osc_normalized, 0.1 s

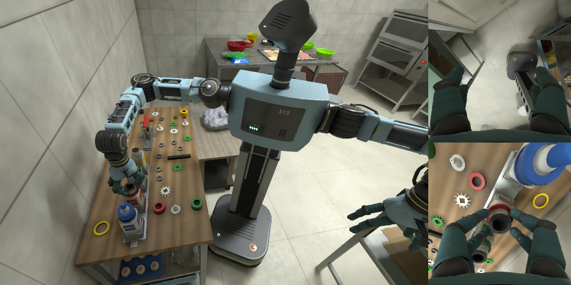R 408 -429 1012, 1 0 -100, 86 -50 1, 33, tips 19 -24 131, 19 25 131, -19 26 131, -19 -24 131. L 362 340 1140, 0 0 -100, 0 -100 0, 112, tips 19 66 131, 19 -66 131, -19 -66 131, -19 66 131. Base. Camera 724 -18 1628, -72 -22 -66, -33 94 5

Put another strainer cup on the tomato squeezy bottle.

[0.000, 0.000, 0.000, 0.000, 0.000, 0.000, 0.28, 0.000, 0.010, 0.001, 0.000, -0.016, 0.001, 0.000, -0.018, 0.001, 0.000, 0.014, 0.001, 0.000, 0.000, 0.000, 0.000, 0.000, 0.000, -1.00, 0.000, 0.000, 0.000, 0.000, 0.000, 0.000, 0.000, 0.000, 0.000, 0.000, 0.000, 0.000, 0.000, 0.000, 0.000]
